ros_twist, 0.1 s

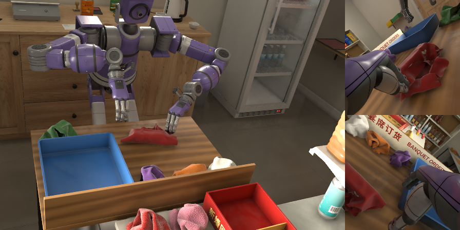R 489 -134 143, 0 0 -100, 100 -1 0, 85, tips 15 -3 124, 21 97 125, 4 97 125, -13 97 122. L 498 97 39, 24 -29 -93, -61 70 -38, 0, tips 13 -41 125, 21 -51 126, 3 -48 126, -12 -47 121. Base. Camera 1686 -533 927, -75 40 -52, 38 91 16

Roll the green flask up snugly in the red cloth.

right_twist: {linear: {x: 0.000, y: 0.000, z: 0.000}, angular: {x: 0.00, y: 0.00, z: 0.00}}
right_gripper: {position: 0.085}
right_thumb: {thumb_x: 0.000, thumb_y: 0.000, thumb_z: 0.000}
right_index: {index_x: 0.000, index_y: 0.000, index_z: 0.000}
right_middle: {middle_x: 0.000, middle_y: 0.000, middle_z: 0.000}
right_ring: {ring_x: 0.000, ring_y: 0.000, ring_z: 0.000}
left_twist: {linear: {x: 0.026, y: -0.001, z: 0.111}, angular: {x: 0.14, y: 0.14, z: 0.00}}
left_gripper: {position: 0.000}
left_thumb: {thumb_x: 0.000, thumb_y: 0.000, thumb_z: 0.000}
left_index: {index_x: 0.000, index_y: 0.000, index_z: 0.000}
left_middle: {middle_x: 0.000, middle_y: 0.000, middle_z: 0.000}
left_ring: {ring_x: 0.000, ring_y: 0.000, ring_z: 0.000}
cmd_vel: {linear: {x: 0.000, y: 0.000}, angular: {z: 0.00}}
